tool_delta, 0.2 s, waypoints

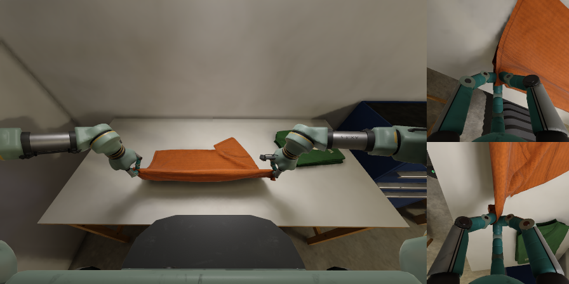R 279 567 338, 0 99 11, 50 -10 86, 0, tips 0 -12 145, 3 4 142, -7 3 144. L -349 566 338, -1 99 12, 50 -10 86, 2, tips 0 10 144, 6 -5 143, -8 -5 143. Base. Head 0 48. Camera 1546, 0 75 67, 100 0 0

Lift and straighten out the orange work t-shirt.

R489480518502499500511t500519489i483488485m522488483 L487479518502499500509t500482490i480513484m522513483 B500500500 E500500
